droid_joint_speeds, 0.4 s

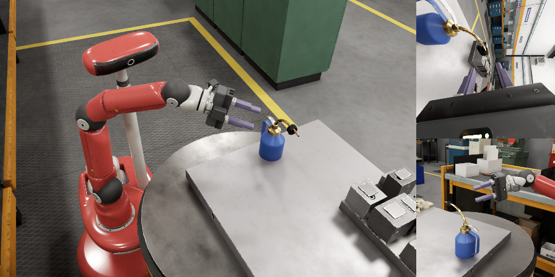R joints -30 -3 19 72 14 37 69, 389 435 1112, 53 81 -26, 2 29 96, 44. Torso joints 192. Camera 1022 37 1706, -68 28 -67, 39 92 0

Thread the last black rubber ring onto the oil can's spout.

done
